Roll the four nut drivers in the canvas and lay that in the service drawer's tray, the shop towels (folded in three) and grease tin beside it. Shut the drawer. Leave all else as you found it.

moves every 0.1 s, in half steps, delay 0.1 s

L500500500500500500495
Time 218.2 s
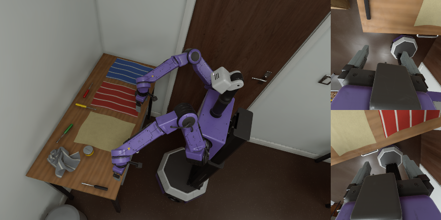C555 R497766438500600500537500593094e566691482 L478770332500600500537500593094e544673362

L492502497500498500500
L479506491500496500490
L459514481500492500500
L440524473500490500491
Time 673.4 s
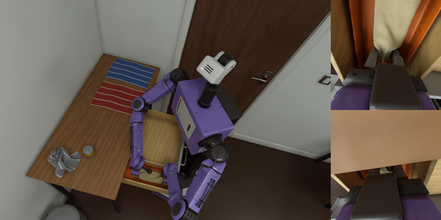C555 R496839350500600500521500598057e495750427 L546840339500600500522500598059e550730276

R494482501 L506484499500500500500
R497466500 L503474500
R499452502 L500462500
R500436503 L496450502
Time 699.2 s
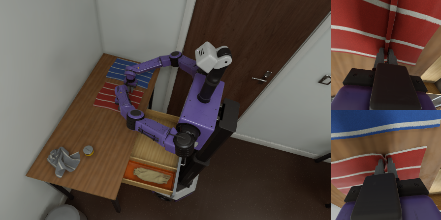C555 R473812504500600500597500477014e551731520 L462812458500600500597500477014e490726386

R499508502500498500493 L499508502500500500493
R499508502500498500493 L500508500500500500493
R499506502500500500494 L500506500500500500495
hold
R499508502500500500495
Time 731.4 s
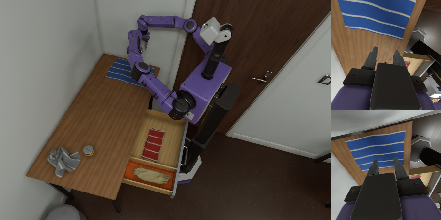C555 R490755571500600500597500476044e568684547 L478755527500600500597500476047e492696444

hold
hold
hold
R500502500
R500506500 L500506500
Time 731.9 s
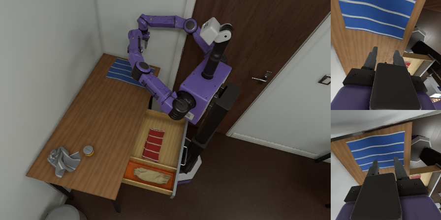C555 R490754572500600500597500475044e568684547 L479755528500600500597500475047e493696445

R501514498e500514500 L500514500e500516500
R501526498e500528500 L500526500e500530500
R500538500e500540500 L500538500e500542500
R499548502e500546500 L500548500e500546500
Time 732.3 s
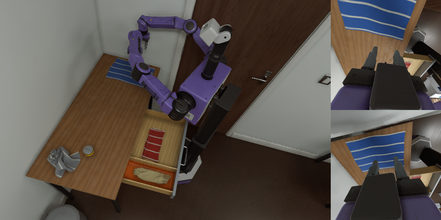C555 R490757572500600500597500475044e568686547 L479757528500600500597500475047e492698445

R500558500e499552502 L500558500e500552500
R500562497e499556502 L500560500e500556500
R501556498e500554500 L500556500e500554500
R500552500e500554500 L500554500e500552500
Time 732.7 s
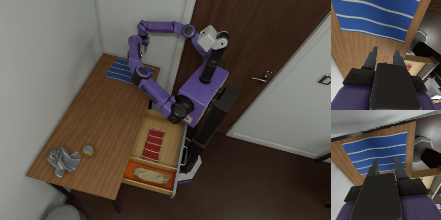C555 R490767572500600500597500476044e568695547 L478767528500600500597500475047e492707445

R500550500e500552500 L501552498e500552500
R500552500e500552500 L501552498e500552500
R500552500e500552500 L500550500e500552500
R500552500e500552500 L500552500e500552500
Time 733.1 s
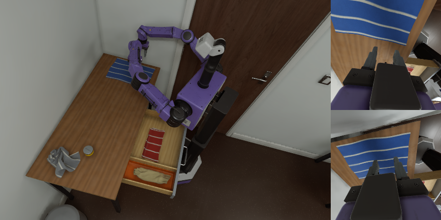C555 R490777572500600500597500475044e568705547 L479777528500600500597500475047e492717445

R500552500e500552500 L500552500e500552500
R500550500e500550500 L500550500e500552500
R501550498e500550500 L500550500e500550500
R501548498e500550500 L500550500e500550500
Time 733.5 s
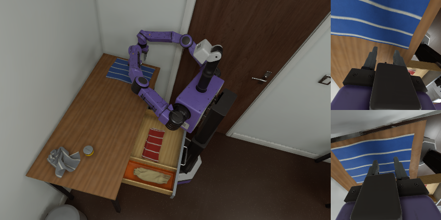C555 R490786572500600500597500475044e568715547 L478786528500600500597500475047e492726445

R500552500e500552500 L501552498e500552500
R500550500e500552500 L501550498e500552500
R500552500e500552500 L500550500e500552500
R500550500e500550500 L500550500e500552500
